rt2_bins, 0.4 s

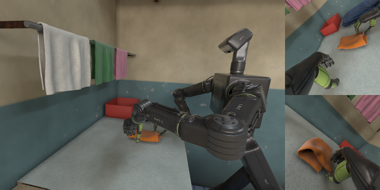R 422 -85 28, 47 -4 -88, 88 -5 47, 40, tips 15 20 124, 21 74 125, 4 74 125, -13 75 122, -28 77 109. L 506 227 132, 5 -7 -100, -61 79 -9, 49, tips 14 -15 125, 21 -79 125, 4 -79 125, -13 -80 121, -28 -82 109. Base. Camera 325 858 487, 23 -95 -21, -97 -24 4

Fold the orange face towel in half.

0 133 127 128 128 128 128 148 128 128 128 128 128 128 128 128 128 128 128 128 128 128 128 128 128 128 128 128 128 124 128 128 128 128 128 128 128 128 128 128 128 128 128 128 128 128 128 128
